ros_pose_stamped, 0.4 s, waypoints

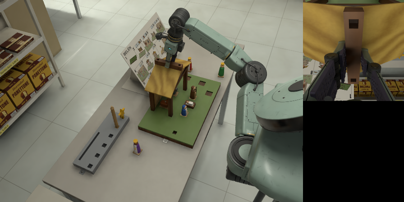R 679 -351 286, 21 1 -98, -2 100 1, 21. Base. Camera 243 557 1142, 35 -57 -74, -89 -45 -7
pose: {position: {x: 0.6794, y: -0.3514, z: 0.2858}, orientation: {x: -0.009, y: 0.995, z: 0.004, w: 0.103}}
gripper: {position: 0.0215}
base: {forward: 0.0000, left: 0.0000, turn_left: 0.000}

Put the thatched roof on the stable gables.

pose: {position: {x: 0.6792, y: -0.3512, z: 0.2843}, orientation: {x: -0.009, y: 0.995, z: 0.004, w: 0.103}}
gripper: {position: 0.0357}
